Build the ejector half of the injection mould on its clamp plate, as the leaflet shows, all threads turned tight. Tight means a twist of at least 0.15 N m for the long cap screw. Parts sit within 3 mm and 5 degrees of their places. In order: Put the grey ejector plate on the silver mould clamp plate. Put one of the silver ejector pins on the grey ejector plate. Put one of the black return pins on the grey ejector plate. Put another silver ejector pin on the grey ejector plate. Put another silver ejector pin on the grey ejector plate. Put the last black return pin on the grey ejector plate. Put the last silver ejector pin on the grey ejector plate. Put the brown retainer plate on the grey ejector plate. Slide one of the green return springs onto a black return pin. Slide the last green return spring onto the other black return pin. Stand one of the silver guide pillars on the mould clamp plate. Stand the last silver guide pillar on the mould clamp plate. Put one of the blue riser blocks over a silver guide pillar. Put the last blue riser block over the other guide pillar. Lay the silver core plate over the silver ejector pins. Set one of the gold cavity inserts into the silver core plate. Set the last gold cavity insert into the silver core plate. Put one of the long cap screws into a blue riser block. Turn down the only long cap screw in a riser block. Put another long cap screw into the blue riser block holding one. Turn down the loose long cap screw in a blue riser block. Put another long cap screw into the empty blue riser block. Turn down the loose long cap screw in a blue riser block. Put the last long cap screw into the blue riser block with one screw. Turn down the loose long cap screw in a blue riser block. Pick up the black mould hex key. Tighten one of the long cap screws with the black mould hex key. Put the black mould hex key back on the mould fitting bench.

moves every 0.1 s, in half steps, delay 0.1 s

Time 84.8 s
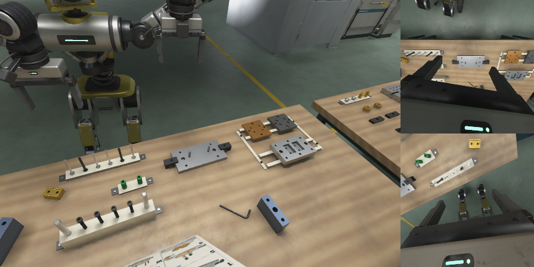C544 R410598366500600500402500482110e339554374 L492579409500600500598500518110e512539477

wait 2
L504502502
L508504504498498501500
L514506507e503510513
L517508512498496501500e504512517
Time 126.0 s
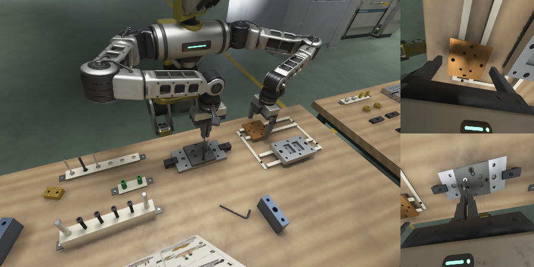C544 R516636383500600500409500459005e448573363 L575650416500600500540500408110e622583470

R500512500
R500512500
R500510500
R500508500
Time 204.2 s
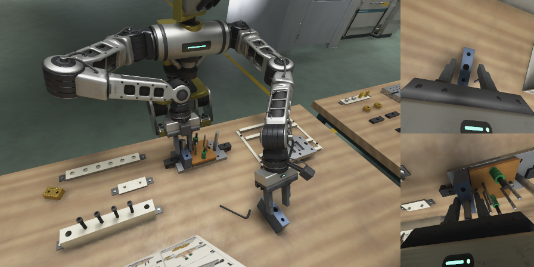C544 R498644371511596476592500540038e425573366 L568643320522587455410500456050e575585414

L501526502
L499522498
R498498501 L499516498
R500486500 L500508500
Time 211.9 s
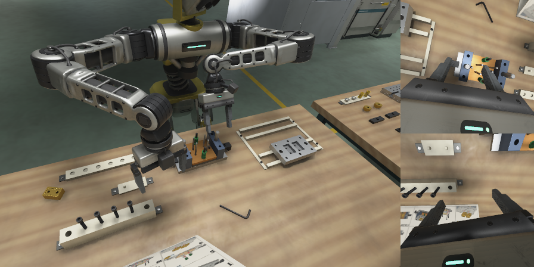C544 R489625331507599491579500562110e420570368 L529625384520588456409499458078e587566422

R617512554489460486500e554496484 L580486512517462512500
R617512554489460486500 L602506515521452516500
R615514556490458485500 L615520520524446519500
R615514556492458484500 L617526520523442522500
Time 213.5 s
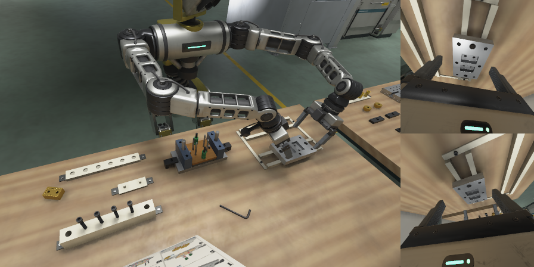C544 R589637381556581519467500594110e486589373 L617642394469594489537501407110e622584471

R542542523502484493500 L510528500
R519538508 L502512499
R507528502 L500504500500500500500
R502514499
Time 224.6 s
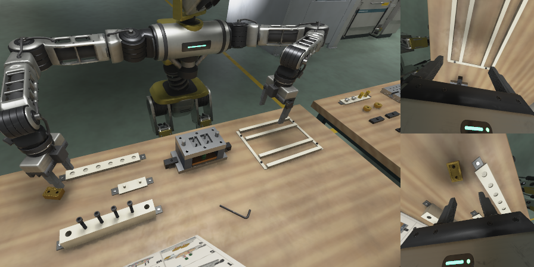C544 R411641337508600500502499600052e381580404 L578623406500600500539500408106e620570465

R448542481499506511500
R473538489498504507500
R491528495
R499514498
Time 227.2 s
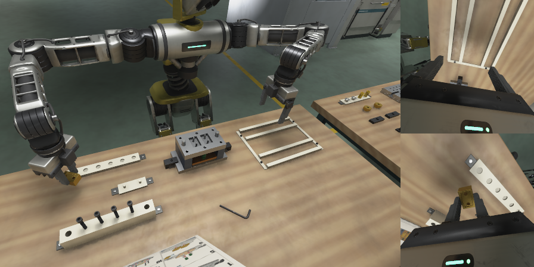C544 R421641341499600500525500597030e382581401 L578623406500600500539500408106e620570465

R606472545502532499500
R608472544500532500500
R608472544500534500500e530502455 Le498500501
R608470544502534499500
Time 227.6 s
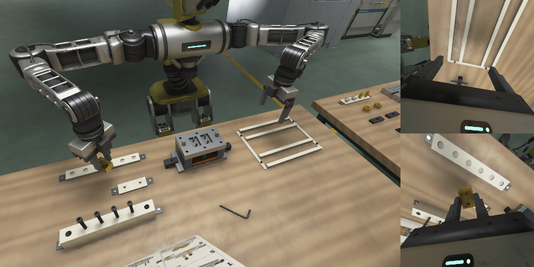C544 R441636349500600500545500590030e385582396 L578623406500600500539500408106e620570465

R608468544500534500500
R608472546500532500500
R606472545500532497500
R605470543502532499500
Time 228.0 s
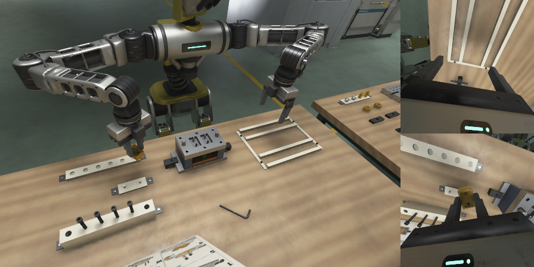C544 R464630358499600500565500576030e395582384 L578623406500600500539500408106e620570465

R607470542500534500500
R608472544500534500500
R605472543500532500500
R601476541502530499500
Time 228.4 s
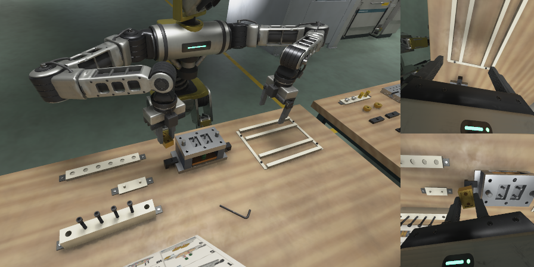C544 R490623369499600500583500556030e419581368 L578623406500600500539500408106e620570465

R590486538500528497500
R575502532499524498500e577492481
R552522522500516500500e555502489
R533536515500510500500e533512493
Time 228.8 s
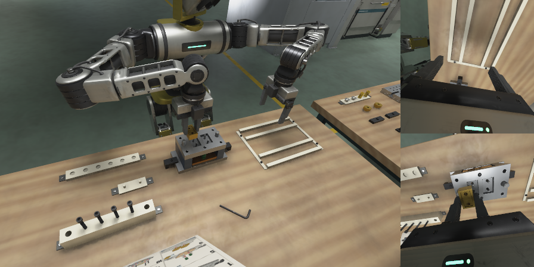C544 R506623375500600500591500542030e436579363 L578623406500600500539500408106e620569465

R515538506e512516498
R504528502
R499514498
hold
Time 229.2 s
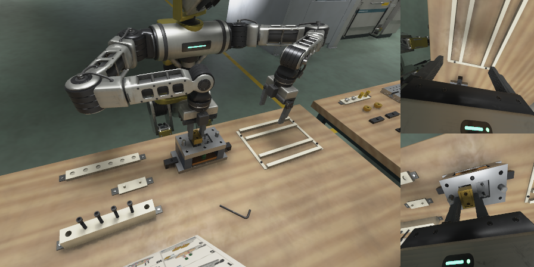C544 R508629376500600500592500540030e438582363 L578623406500600500539500408106e620569465

hold
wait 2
R500500500499500493500
R500502497496500485500
R500504497496500485500
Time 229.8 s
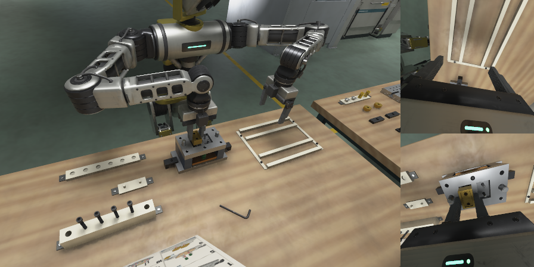C544 R508630376502600500592499540030e436583363 L578623406500600500539500408106e620569465

R502504499497500487500
R501506502
R500506500
R498504501
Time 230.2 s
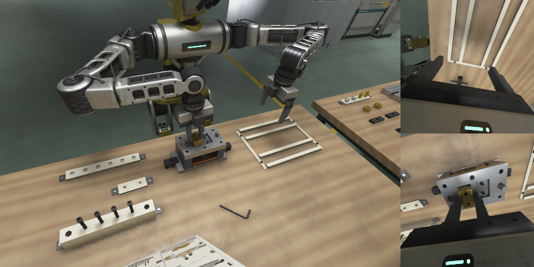C544 R508631375511599497591491540030e431584364 L578623406500600500539500408106e620569465

hold
R496500501
R494500502
R494500502500500503500
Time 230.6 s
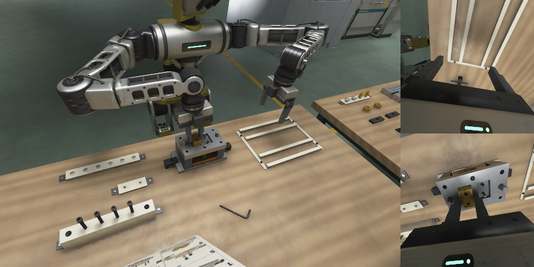C544 R507631376511599497591491540030e431585364 L578623406500600500539500408106e620569465

R498500501501500507500
R500502500503500513500
R502504499504500517500
R502504499503500513500
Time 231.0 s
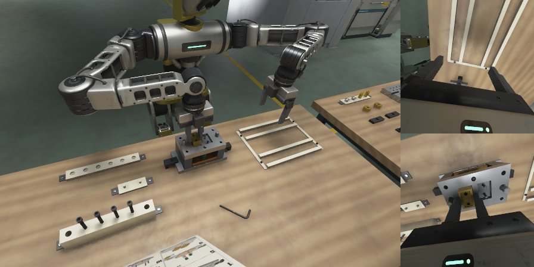C544 R507632376506600498591495540030e433584364 L578623406500600500539500408106e620569465

R502502499
hold
hold
hold
R500504500
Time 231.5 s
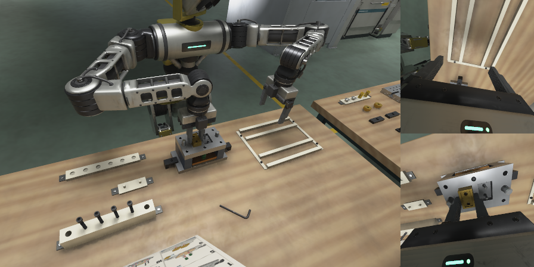C544 R508633376501600499592500540030e437584363 L578623406500600500539500408106e620569465

R500508500
R500510500
R501506502
R501502502
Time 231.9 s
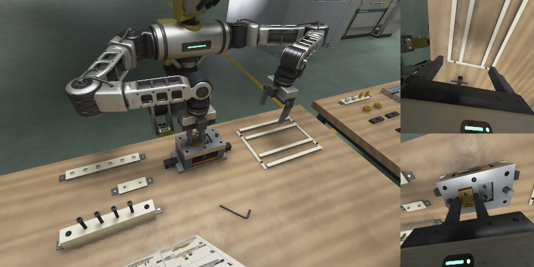C544 R508634376500600499592500540030e437585363 L578623406500600500539500408106e620569465

hold
hold
R500502500500500500510
R500502500500500500507
hold
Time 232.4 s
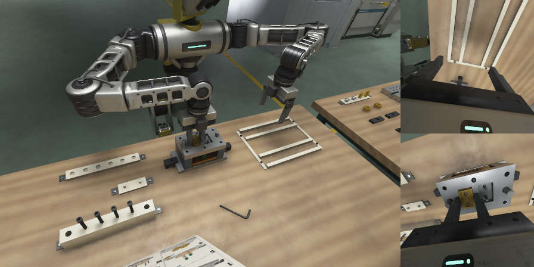C544 R508635376500600499592500540038e437585363 L578623406500600500539500408106e620569465

hold
R499492498
R499476498
R494460492
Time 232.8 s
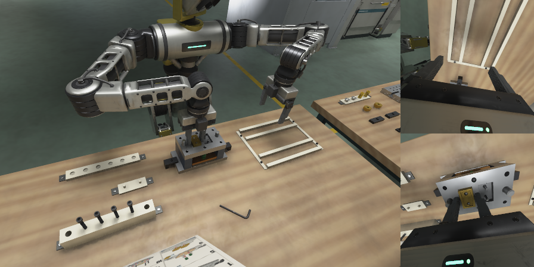C544 R507633375500600499592500540037e437584363 L578623406500600500539500408106e620569465

R485452481
R481456480
R483466483
R490480488
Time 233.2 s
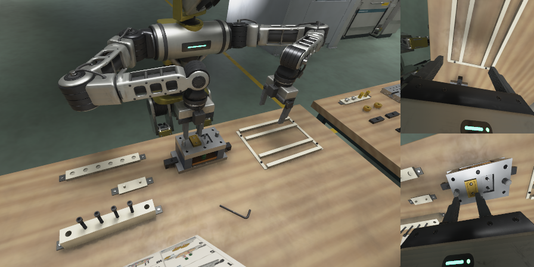C544 R504624372500600499592500540037e434581363 L578623406500600500539500408106e620569465

R496492495501500502500
hold
hold
B500500501
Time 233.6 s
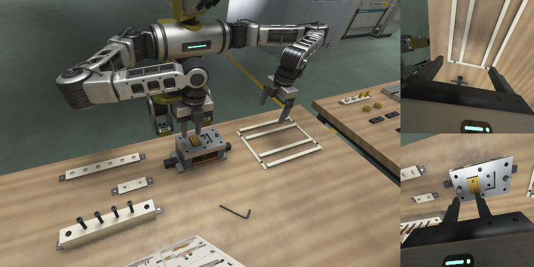C544 R504623371500600500592500540037e433580364 L578623406500600500539500408106e620569465

B500500506
B500500513
R500500500 B500500521
B500500527
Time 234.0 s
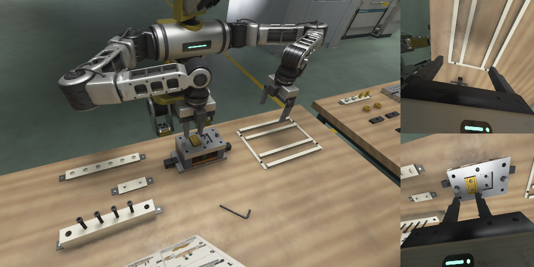C544 R507623372500600500590500543037e437580362 L581623409500600500542500409106e620569470

B500500534
L501500502 B500500540
R503500500 B500500546
B500500552
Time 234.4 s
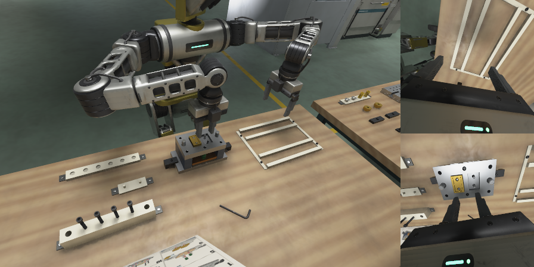C544 R519623374500600500585500553037e450580356 L587623420500600500553500415106e620569484

B500500558
B500500563
B500500567
B500500571
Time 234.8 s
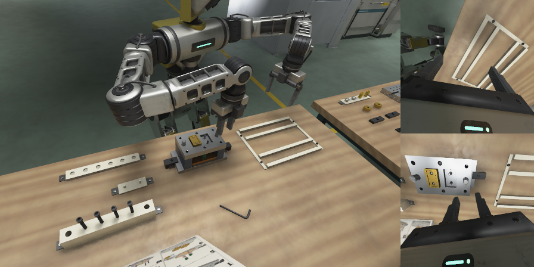C544 R536623380500600500573500568037e472580350 L595623438500600500567500426106e615569507

B500500575
B500500579
L501500502 B500500582
B500500584
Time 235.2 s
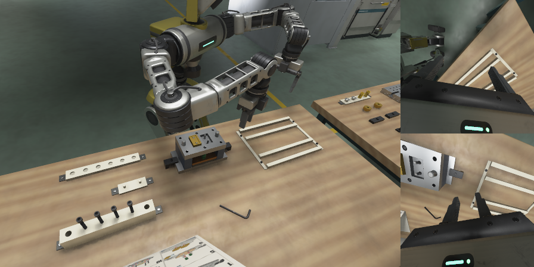C544 R556623393500600500556500583037e501580348 L600623463500600500582500443106e603569535

B500500585
B500500586
B500500586
B500500586
